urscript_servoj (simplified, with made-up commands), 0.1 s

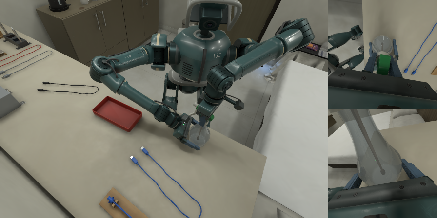R joints 107 42 -127 120 -50 0 139, 424 2 36, 24 85 -48, 96 -27 -1, 101. L joints 138 6 -123 88 -39 75 114, 422 -3 171, 0 1 -100, 81 -59 -1, 33. Torso joints 246. Base. Camera 815 -160 704, -63 -1 -77, -5 100 3
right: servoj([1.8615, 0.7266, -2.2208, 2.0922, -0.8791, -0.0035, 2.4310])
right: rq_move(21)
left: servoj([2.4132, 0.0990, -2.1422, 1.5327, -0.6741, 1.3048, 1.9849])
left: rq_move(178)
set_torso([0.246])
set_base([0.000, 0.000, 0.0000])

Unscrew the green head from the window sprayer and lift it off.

left: servoj([2.3398, 0.1394, -2.0471, 1.5280, -0.7699, 1.3637, 1.5916])
left: rq_move(254)
set_base([0.000, 0.000, -0.0001])
